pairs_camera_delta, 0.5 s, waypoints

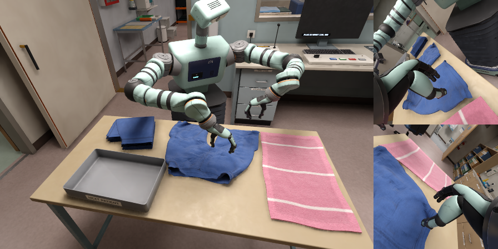R 134 86 768, 6 80 60, 91 20 -36, 57, tips 13 5 105, 18 75 105, 4 74 106. L 307 -38 903, 9 80 60, 98 5 -20, 29, tips 13 -18 105, 18 -60 105, 3 -60 105. Base. Camera 653, -5 -80 -60

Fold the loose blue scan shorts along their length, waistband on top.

R: position x=+79 y=+25 z=-7 rotation rx=-1.1 ry=+9.8 rz=+4.9 grip=-1 thumb thumb_x=+0 thumb_y=+0 thumb_z=-1 index index_x=+0 index_y=+0 index_z=+0 middle middle_x=+0 middle_y=+0 middle_z=+0 | L: position x=+22 y=+31 z=+12 rotation rx=+1.2 ry=+3.4 rz=+6.6 grip=-1 thumb thumb_x=+0 thumb_y=+0 thumb_z=-1 index index_x=+0 index_y=+0 index_z=+0 middle middle_x=+0 middle_y=+0 middle_z=+0 | base forward=+0 left=+0 turn_left=+0.0
